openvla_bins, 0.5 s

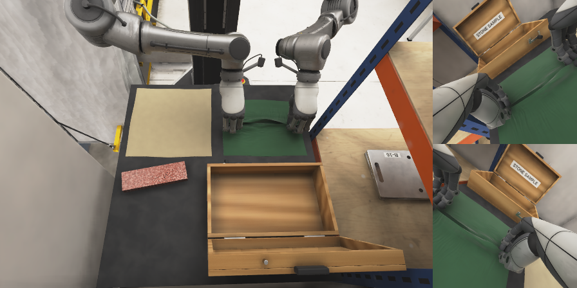R 57 -66 773, -3 49 87, 2 87 -49, 2, tips 18 45 131, 24 61 133, 6 65 133, -11 65 131. L 241 -66 781, -4 49 87, -2 -87 49, 2, tips 18 -44 131, 24 -61 133, 6 -65 133, -11 -64 131. Base. Camera 1473, 3 -45 -89

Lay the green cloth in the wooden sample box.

128 132 126 128 128 128 0 129 130 128 128 127 128 128 126 128 128 126 128 128 132 126 128 128 128 1 129 127 128 127 130 127 128 130 128 128 129 128 128 128 128
